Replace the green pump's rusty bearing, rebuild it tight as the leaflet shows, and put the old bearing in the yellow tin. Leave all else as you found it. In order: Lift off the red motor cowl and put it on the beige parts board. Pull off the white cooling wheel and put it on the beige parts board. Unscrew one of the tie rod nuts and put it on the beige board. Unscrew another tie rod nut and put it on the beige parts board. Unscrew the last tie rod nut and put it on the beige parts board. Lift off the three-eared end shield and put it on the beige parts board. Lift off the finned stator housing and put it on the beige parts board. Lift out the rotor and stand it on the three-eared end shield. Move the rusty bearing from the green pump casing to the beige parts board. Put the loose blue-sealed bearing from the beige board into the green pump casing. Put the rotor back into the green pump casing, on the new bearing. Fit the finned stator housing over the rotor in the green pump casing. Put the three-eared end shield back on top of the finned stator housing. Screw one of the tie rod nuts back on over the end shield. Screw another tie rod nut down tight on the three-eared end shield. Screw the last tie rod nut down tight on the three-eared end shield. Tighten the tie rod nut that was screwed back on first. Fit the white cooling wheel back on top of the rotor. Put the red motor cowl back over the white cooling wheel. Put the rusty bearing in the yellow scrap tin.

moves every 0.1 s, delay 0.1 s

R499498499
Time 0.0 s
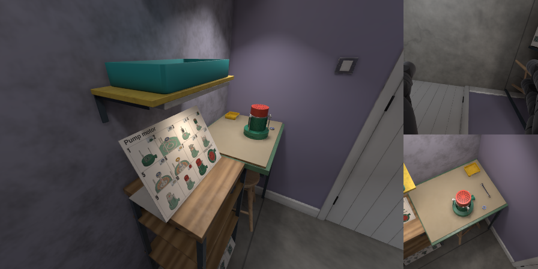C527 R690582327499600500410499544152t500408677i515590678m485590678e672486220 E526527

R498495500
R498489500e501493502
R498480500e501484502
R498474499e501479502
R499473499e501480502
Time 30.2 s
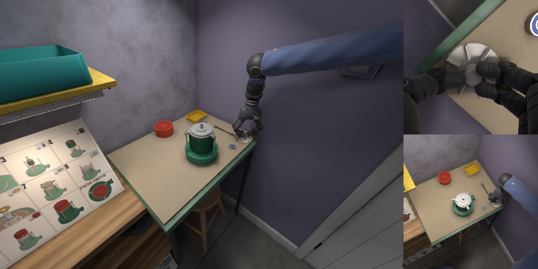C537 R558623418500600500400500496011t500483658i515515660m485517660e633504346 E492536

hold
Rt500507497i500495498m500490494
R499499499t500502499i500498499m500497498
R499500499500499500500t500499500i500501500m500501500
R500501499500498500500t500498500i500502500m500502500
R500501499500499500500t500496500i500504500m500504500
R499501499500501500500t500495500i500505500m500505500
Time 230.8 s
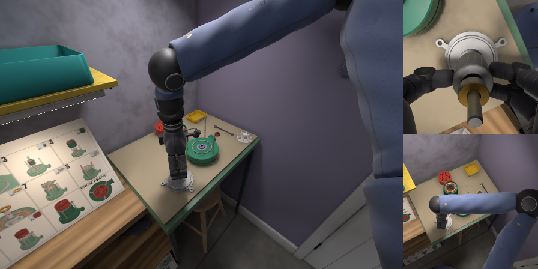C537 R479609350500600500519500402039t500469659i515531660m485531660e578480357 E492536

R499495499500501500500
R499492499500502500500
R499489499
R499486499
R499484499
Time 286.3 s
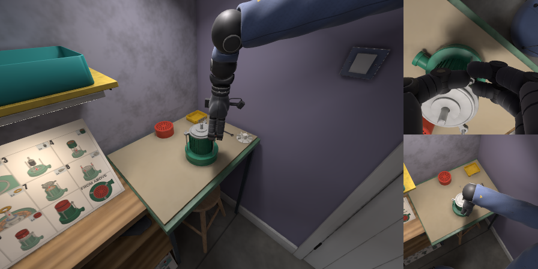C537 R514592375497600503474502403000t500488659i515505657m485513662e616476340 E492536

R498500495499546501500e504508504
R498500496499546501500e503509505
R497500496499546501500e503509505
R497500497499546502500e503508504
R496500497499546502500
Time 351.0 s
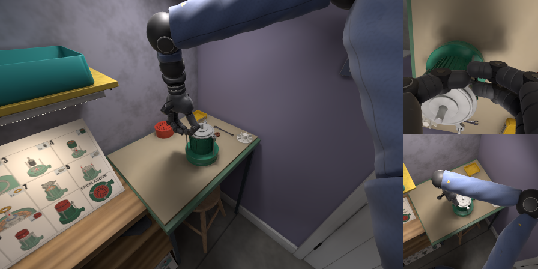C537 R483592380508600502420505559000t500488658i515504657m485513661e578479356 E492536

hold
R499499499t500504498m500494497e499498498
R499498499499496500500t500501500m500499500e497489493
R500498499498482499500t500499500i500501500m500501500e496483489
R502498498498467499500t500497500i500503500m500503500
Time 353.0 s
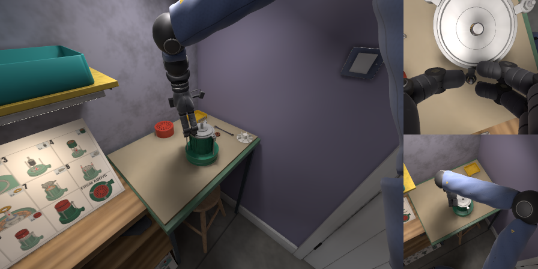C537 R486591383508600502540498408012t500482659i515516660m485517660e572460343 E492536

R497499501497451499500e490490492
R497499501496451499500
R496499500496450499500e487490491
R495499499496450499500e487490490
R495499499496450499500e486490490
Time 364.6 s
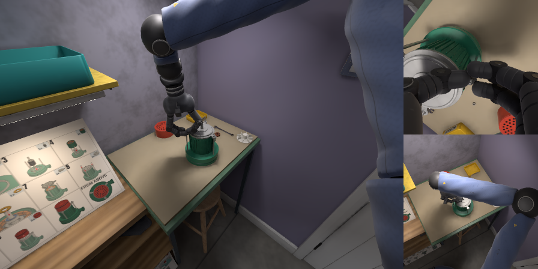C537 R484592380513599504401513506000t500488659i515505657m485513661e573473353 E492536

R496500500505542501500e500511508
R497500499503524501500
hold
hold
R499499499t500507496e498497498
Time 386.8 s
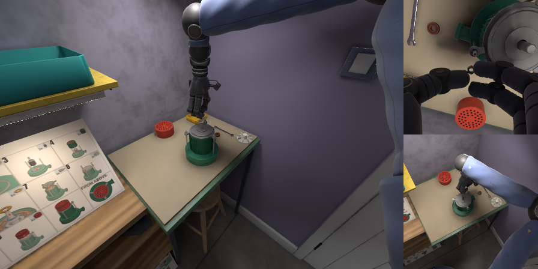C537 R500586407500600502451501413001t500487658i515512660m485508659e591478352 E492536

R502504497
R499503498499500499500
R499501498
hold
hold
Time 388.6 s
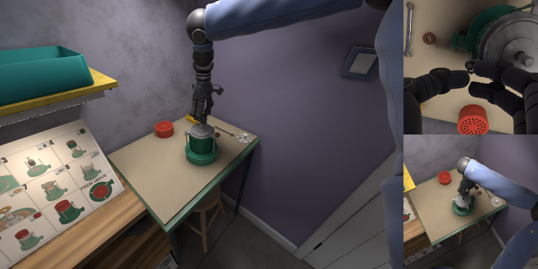C537 R502589404500600500448500415001t500487658i515512660m485508659e595480352 E492536

hold
hold
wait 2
R498499498
hold
hold
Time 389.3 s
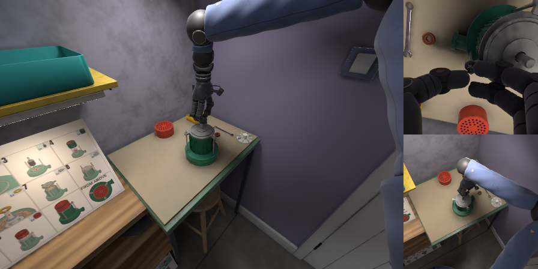C537 R502590404500600500448500415001t500487658i515512660m485508659e595480353 E492536

hold
hold
R499499500
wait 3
R500499498
hold
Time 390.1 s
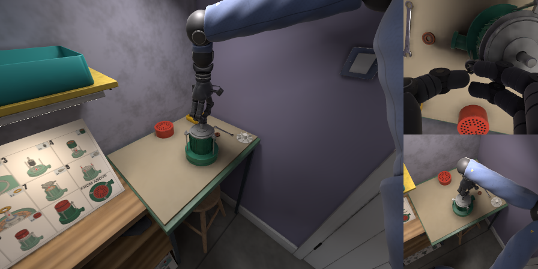C537 R502590404500600500448500415001t500487658i515512660m485508659e595480353 E492536

hold
R499499499
hold
hold
R499499499
hold
hold
R499499498
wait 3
R499499499
R499500499
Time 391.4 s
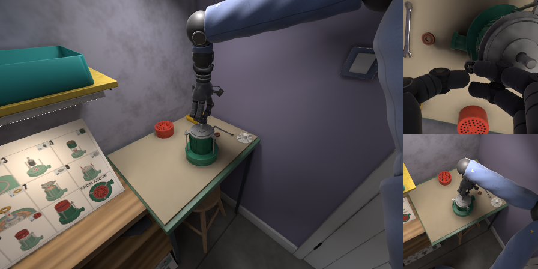C537 R502591404500600500448500415001t500487658i515512660m485508659e595481353 E492536

hold
hold
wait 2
R500499499
R500500499
R499501499
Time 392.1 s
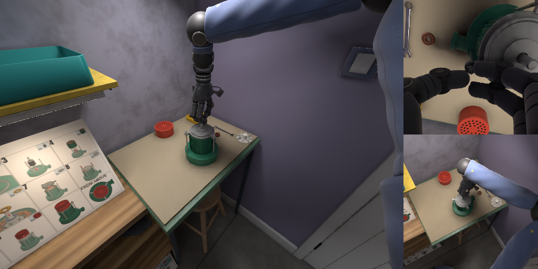C537 R502591404500600500448500415001t500487658i515512660m485508659e595481353 E492536

R499501499t500503499i500495498
hold
R499499499
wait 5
R500499500500520500500t500505498i500493497m500498499
R501499501500541500500t500506497i500492496m500497498
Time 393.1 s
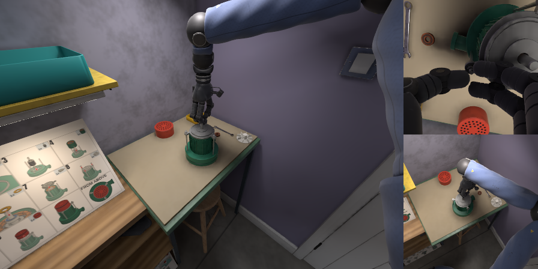C537 R502592404501600500445500416000t500487659i515512660m485508659e595481353 E492536

R502499501501549500500e507513506
R503499500501548500500t500507496m500498499
R503499500500548500500e506512505
R503499499500549500500
R503499498501549500500e506511504
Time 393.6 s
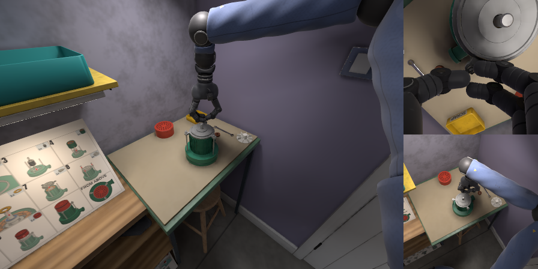C537 R504592405500600500400500491000t500488659i515513661m485505657e598487356 E492536

R503499498501549500500
R502499497500547500500e502499499
R502499497500546500500e500493496
R502499497500545500500
R501499496500546500500e505509503
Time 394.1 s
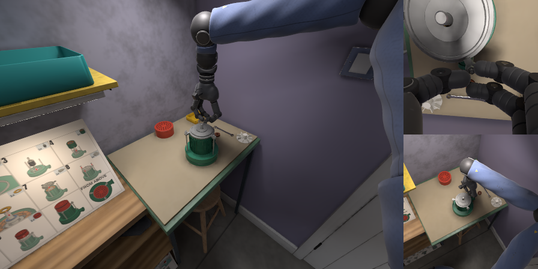C537 R506592405500600500430500572000t500488659i515513661m485505657e600488356 E492536

R501499497500542500500e504508503
R500499498501525500500
hold
R500499499500501500500
hold
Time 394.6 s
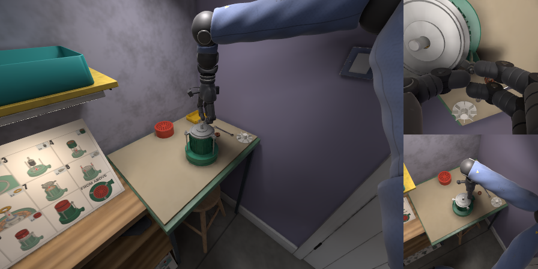C537 R506592404500600501471499596000t500488659i515513661m485505657e602491356 E492536

Rt500504498i500494497
R500498499t500501499i500498499e498497499
R499498499500494500500t500499500i500501500m500501500e495487495
R499498498500478500500t500497500i500503500m500503500e494483492
R499497496500464500500t500496500i500504500m500504500
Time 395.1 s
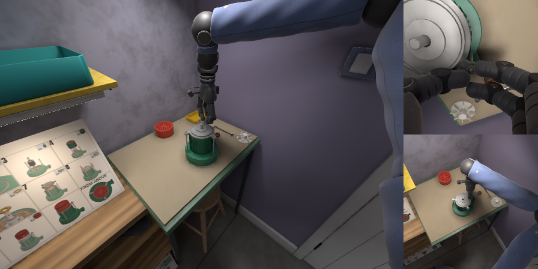C537 R506592404500600500465500594000t500488659i515513661m485505657e601488355 E492536

R499498495500456500500t500494500i500506500m500508501
R498498495500452500500i500503499m500508502e496490496
R499499496500451500500t500498500i500501499m500507502e495488495
R499498496500450500500i500498500e496490495
R499499497500451500500i500498499m500503501e496492495
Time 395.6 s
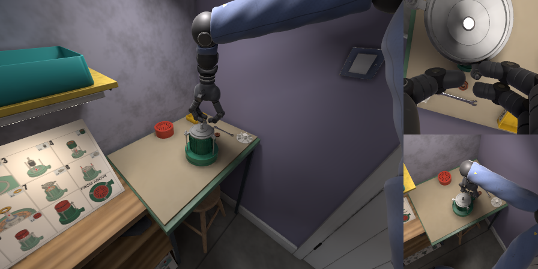C537 R506592402500600500406500535012t500482659i515519661m485514659e599481352 E492536

R499499498500453500500
R499498497500456500500m500502502
R499499497500456499500m500502502
R499499496500454499500
R499499498500451500500m500501501
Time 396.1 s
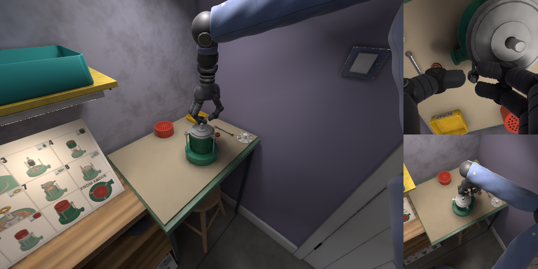C537 R506591402501600500412501452013t500482659i515517660m485517660e597476349 E492536

R500498501500451500500m500500499
R501499502500452500500
R500500501500452500500i500501501e493490495
R500499502500452500500
R499498502500452500500
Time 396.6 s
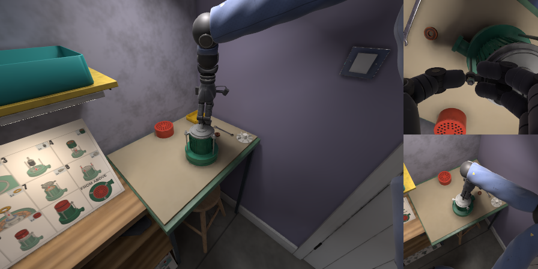C537 R506591403500600500484500401012t500482659i515517660m485517660e594471346 E492536

R499499502500451500500e489489495
R498498503501450500500
R497498502501450500500
R497499501500450500500e486489494
R496498501500451500500
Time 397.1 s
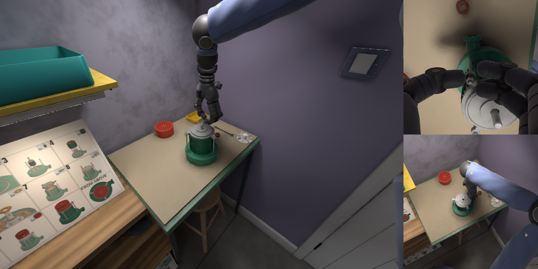C537 R505592405500600500569500428012t500482659i515517660m485517660e589465343 E492536

R495497501500451500500
R496498500500450500500e485489493
R496498499500449500500e484487491
R496499498500448500500e483488492
R496499497500448500500e484489492
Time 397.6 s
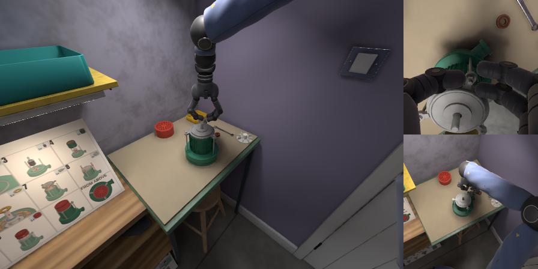C537 R504591405500600500599500513012t500482659i515517660m485517660e580457338 E492536

R496500497500448500500e484489492
R497499497500449500500e484489492
R497498496500451500500
R498499496500462500500e494498498
R499499498500480500500
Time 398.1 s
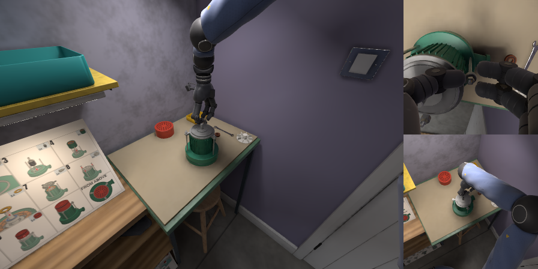C537 R502592404501600500548499588012t500482659i515517660m485517660e571450332 E492536

hold
R499498499
hold
hold
R499499499500502500500t500504499i500497500m500497500e505506506
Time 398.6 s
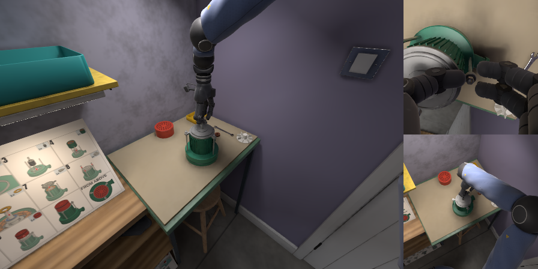C537 R502592404500600500539500592012t500482659i515517660m485517660e571450332 E492536

R499499499500503500500t500505499i500495500m500496500e509509509
R500499499500501500500t500505500m500496501e509509509
R499499499500498500500t500504500i500495500m500496500e507508508
R499499499500500500500t500498500i500495500m500495500e507509508
R499499499500506500500i500495500m500498500e511513512
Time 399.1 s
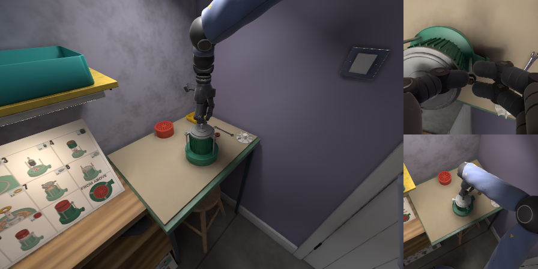C537 R502592404500600500540500592003t500486659i515511660m485513660e575452334 E492536

R499500500500523500500t500501499i500500499m500499499e528532526
R500500500500540500500t500505498i500499499m500497498e537545533
R502500501500549500500t500508496i500498497m500494496
R502498501500551499500i500497498m500494497
R502498500500551499500t500507496i500497498m500494497
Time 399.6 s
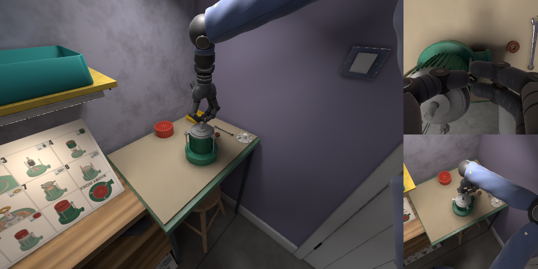C537 R502592405500600500585500553000t500487658i515507658m485512660e587466344 E492536

R502498499501550500500
R503499499501550500500m500492496
R503499498500551500500t500507496i500499500e508514508
R503499498500550500500i500499500
R502499497500547500500
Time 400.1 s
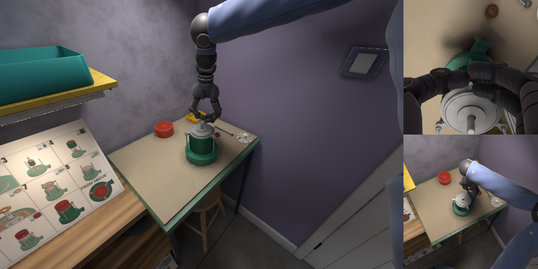C537 R504592405500600500592500462000t500488658i515505657m485513661e594474349 E492536

R502499496500545500500e504507504
R502499496499544500500e502504502
R501499495499545499500e503508504
R501499495500547500500e506513506
R500499495500548500500e507513507
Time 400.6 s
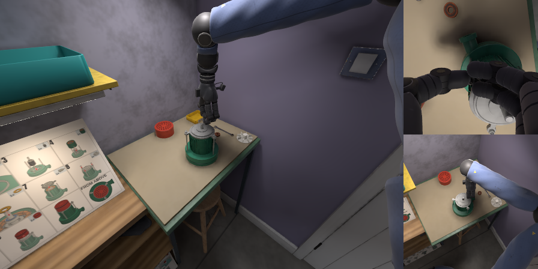C537 R506591404500600500532500405000t500488658i515505657m485513661e597478350 E492536

R500499495500548500500e505513507
R499499495499548499500e504513507
R498499495499548499500e503513507
R498499495499548499500e503512507
R497499495500548500500e503512506
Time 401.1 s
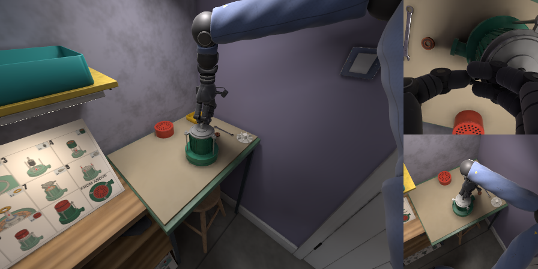C537 R506592402500600499445499417000t500488658i515505657m485513661e600484353 E492536

R497499496500548499500e502512506
R496499496500548499500e501512507
R496499497499548499500e501512507
R496499498499548500500e499507504
R496500498500547499500e496496499
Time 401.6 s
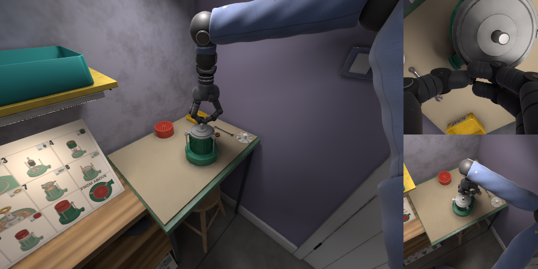C537 R504592401500600498400500492000t500488658i515505657m485513661e601489356 E492536

R496500499500545499500e495497500
R496499500500545499500e498506504
R496499501500547499500e500512507
R496500501500544499500e499511507
R497500500500526500500
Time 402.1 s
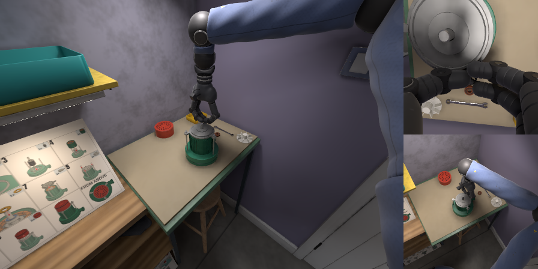C537 R503592402500600498429501570000t500488658i515505657m485513661e599490357 E492536

R499499500500509500500
hold
R499499499
Rt500505497i500499500m500493497
Rt500501499i500499500m500498499e498497499
R499498499500495500500t500499500i500501500m500501500e496488495
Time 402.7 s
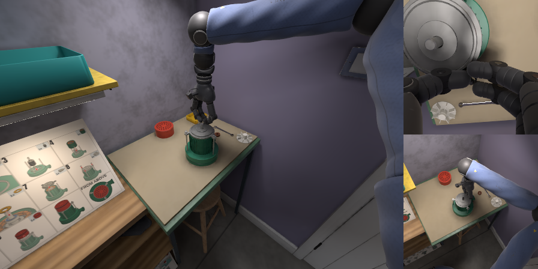C537 R503592402500600498441502580000t500488658i515504657m485513661e599491358 E492536

R500498498500480501500t500497500i500503500m500503500e496483492
R501498498500465501500t500496500i500505500m500504500
R503498497500457501500t500495500i500508501m500505500e499491494
R503499498500454501500t500496500i500508502m500502500
R503498498500452501500i500507502e499491494
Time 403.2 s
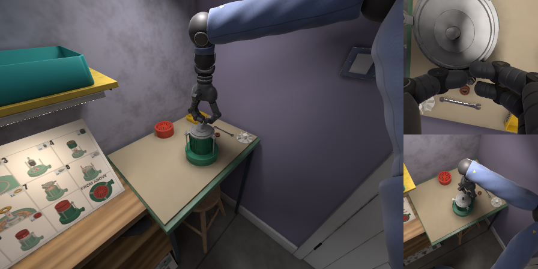C537 R503592401500600497412501547006t500484658i515509657m485517661e598484354 E492536

R502498499500451501500i500505502m500499499
R502498499500451501500e498490494
R502499499500453501500
R502498500500455501500
R502498501500456501500
